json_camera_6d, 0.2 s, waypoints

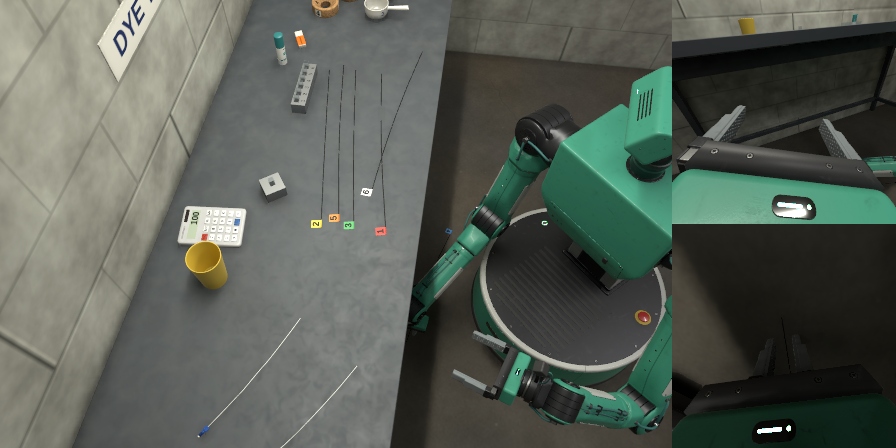R 258 374 1987, 6 51 86, -94 -26 22, 25. L 291 289 1244, -86 -37 36, 52 -57 64, 110. Camera 1963, -6 -51 -86
{"right": {"position": [0.258, 0.374, 1.987], "rotation": [-0.336, 0.818, -0.467, -0.940, -0.259, 0.222], "gripper": 0.025}, "left": {"position": [0.291, 0.289, 1.244], "rotation": [0.032, -0.732, -0.681, 0.517, -0.570, 0.638], "gripper": 0.110}}

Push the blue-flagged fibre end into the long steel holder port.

{"right": {"position": [0.260, 0.377, 1.999], "rotation": [-0.336, 0.818, -0.467, -0.940, -0.259, 0.223], "gripper": 0.012}, "left": {"position": [0.291, 0.290, 1.244], "rotation": [0.032, -0.733, -0.680, 0.517, -0.570, 0.639], "gripper": 0.110}}
